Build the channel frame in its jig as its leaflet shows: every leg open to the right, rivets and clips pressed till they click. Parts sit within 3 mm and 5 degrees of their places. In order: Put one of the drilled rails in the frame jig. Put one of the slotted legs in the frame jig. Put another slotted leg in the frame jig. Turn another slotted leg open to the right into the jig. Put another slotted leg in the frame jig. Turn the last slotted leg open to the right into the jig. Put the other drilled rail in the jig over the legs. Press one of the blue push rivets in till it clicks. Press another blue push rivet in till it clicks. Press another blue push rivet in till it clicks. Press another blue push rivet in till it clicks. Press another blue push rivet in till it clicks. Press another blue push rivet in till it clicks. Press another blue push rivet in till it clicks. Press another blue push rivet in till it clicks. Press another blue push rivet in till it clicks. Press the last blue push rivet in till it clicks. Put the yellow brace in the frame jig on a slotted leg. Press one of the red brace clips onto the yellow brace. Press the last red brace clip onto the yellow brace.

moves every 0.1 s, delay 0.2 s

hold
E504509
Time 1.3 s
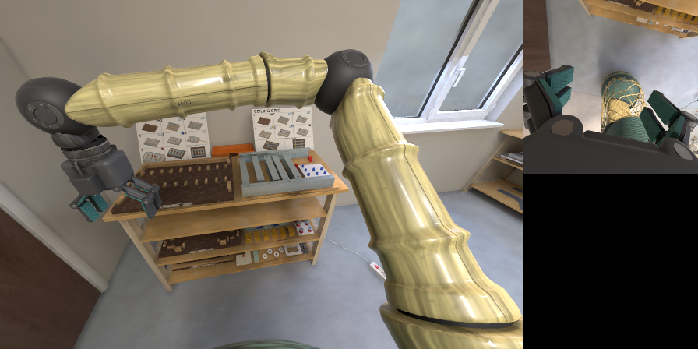C535 R420578320500600501600500509112e538514348 E495535

E512527
E519544
E520545
hold
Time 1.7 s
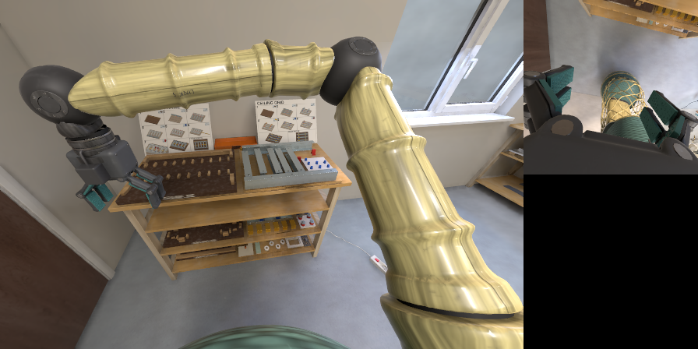C540 R424576324500600501600500505112e543512347 E497540

hold
hold
hold
hold
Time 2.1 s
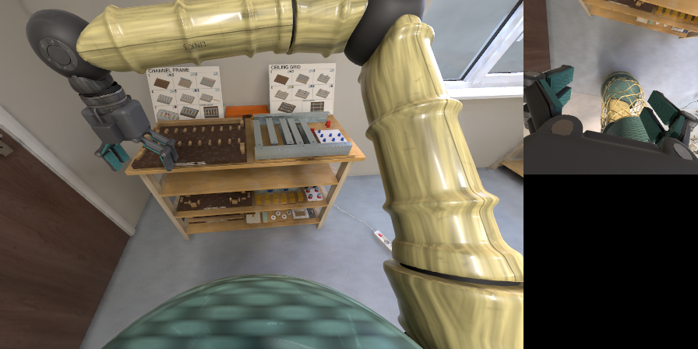C546 R428573328500600501600500501112e548510346 E500546

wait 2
B500500502
B500500511
B500500525
R498500499 B500500540
B500500552
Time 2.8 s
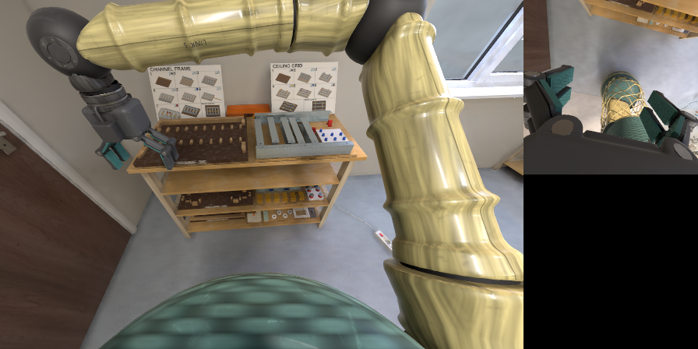C546 R428573328500600501600500501112e546510347 E500546

B500500561
R499500500 B500500568
B500500571
B500500571
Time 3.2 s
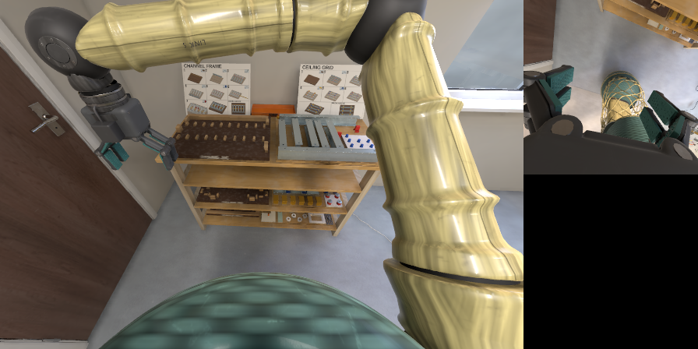C546 R428573328500600500600500501112e544510347 E500546

B500500567
B500500560
B500500550
B500500538
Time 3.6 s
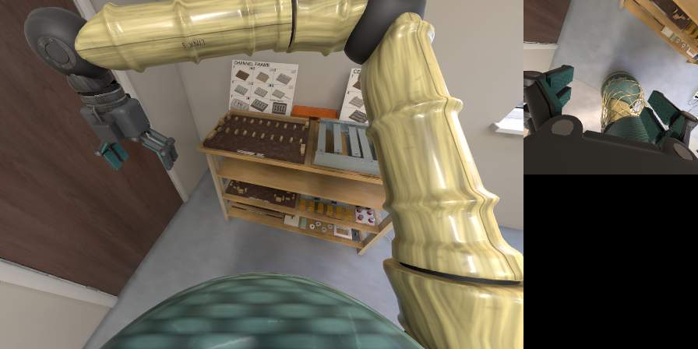C546 R428573328500600501600500501112e545510347 E500546

R501500500 B500500523
R502500500 B501500509
B507500501
B518500499
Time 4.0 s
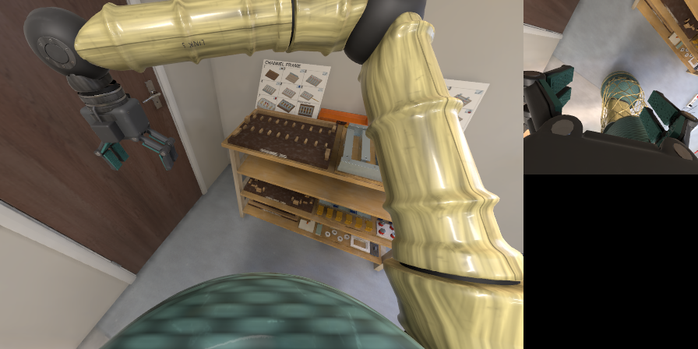C546 R428574328500600501600500501112e548510346 E500546

B530500499
B540500499
B549500500
B556500500
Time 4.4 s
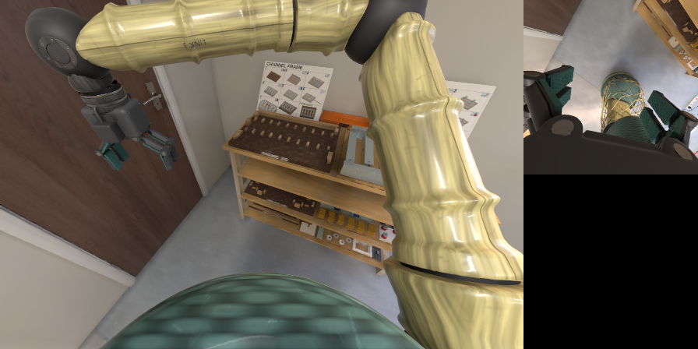C546 R428573328500600501600500501112e548510349 E500546

R500500501 B561500500
B563500500
B563500500
B560500500
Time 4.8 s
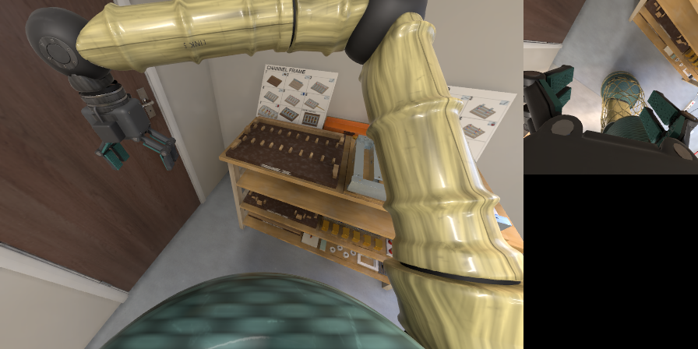C546 R428573328500600501600500501112e548510349 E500546

B554500500
B546500500
B537500500
B525500500
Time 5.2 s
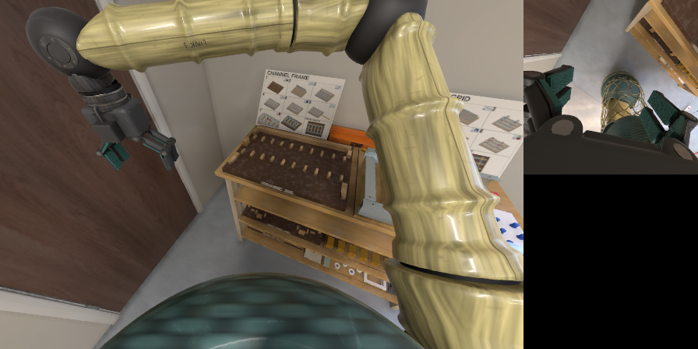C546 R428574328500600500600500501112e548510348 E500546

B513500500
B505500495
R500499498 B503500484
B505500470
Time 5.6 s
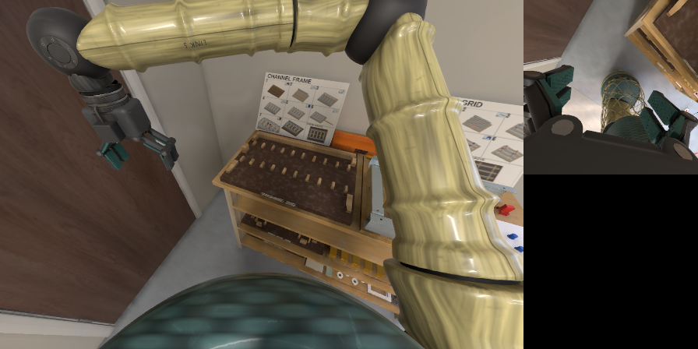C546 R428573328500600500600500501112e549510346 E500546

R502500502 B508500457
B510499445
B511499436
R501500500 B512499431
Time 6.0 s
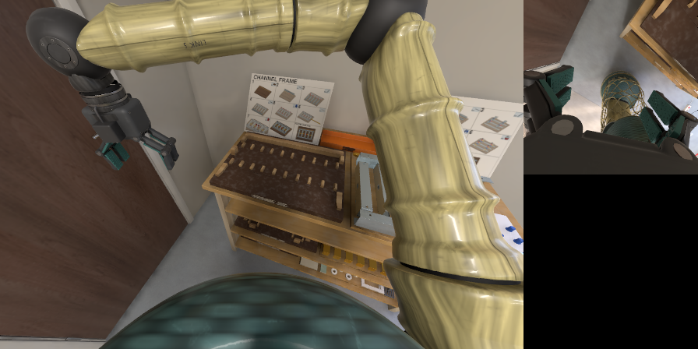C546 R429573328500600501600500501112e552510345 E500546

B513499429
B514499430
B513499434
B511499442
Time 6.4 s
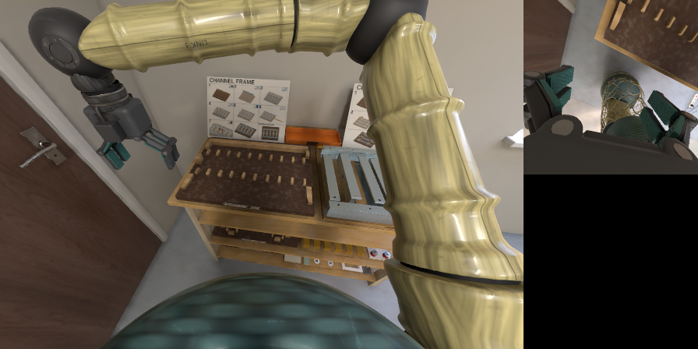C546 R429574328500600500600500501112e552510345 E500546

B509499454
B506499467
R498500499 B504499481
hold
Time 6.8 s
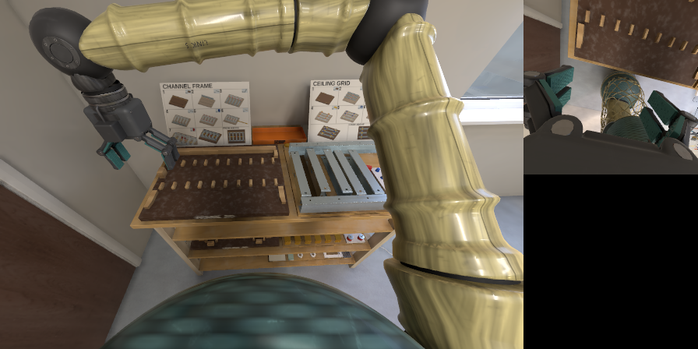C546 R429573328500600500600500501112e550510346 E500546

R498500499
hold
hold
hold
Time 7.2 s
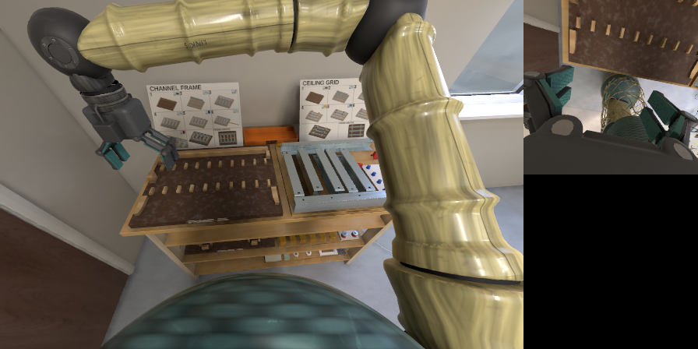C546 R428574328500600500600500501112e548510346 E500546

R517504511500505500496 B500500500
R536508522500510500491
R550511530500513500500
R554512534500515500493
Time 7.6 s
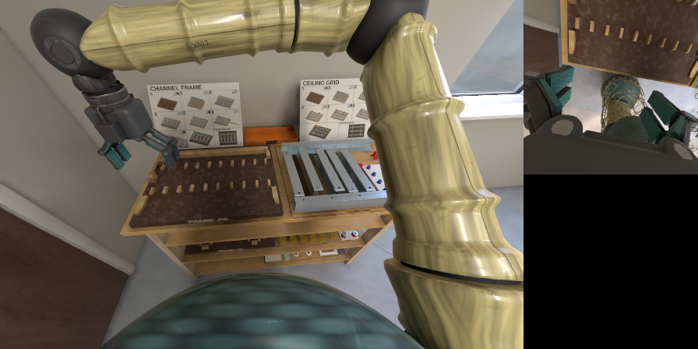C546 R434575331500600501600500495107e557511347 E500546

R554512534500516500500
R555512534500516500494
R556512534500516499500
R556512535500516499494
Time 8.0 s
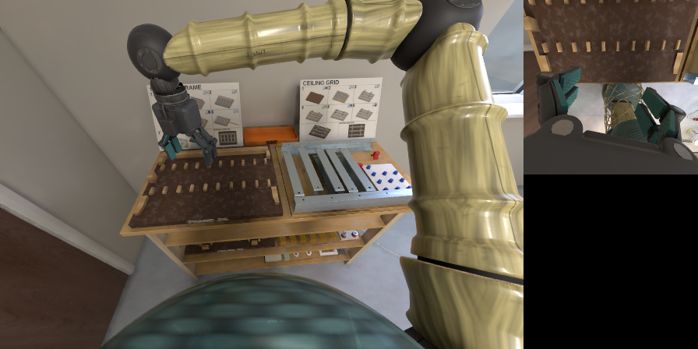C546 R457580346499600501596501473095e581515345 E500546

R555512534500515499500
R555512534500515499494
R555512535500516499500
R555513535500516500494
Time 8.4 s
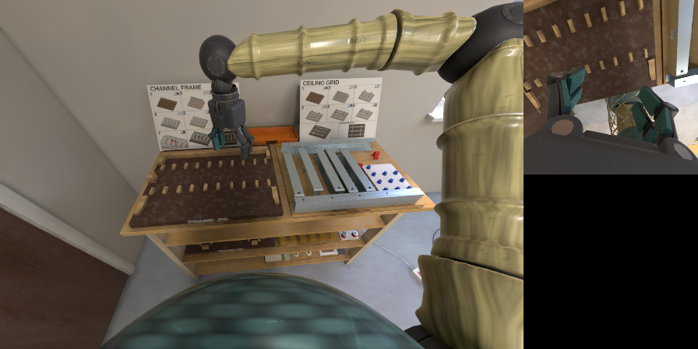C546 R481586361499600500587501451084e603520340 E500546

R554513534500516500500
R555512534500516499494
R555512534500515499500
R554512535501515499494e531515485
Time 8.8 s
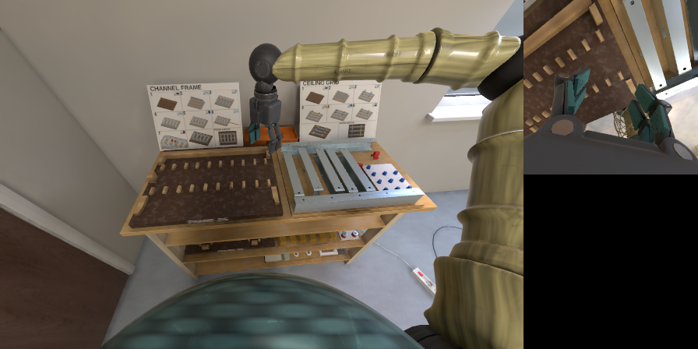C546 R505591377499600500572501431073e621526333 E500546

R555512535501516499500e527515486
R555512535500516499494e524514487
R554512534500515499500
R554512534501515499494
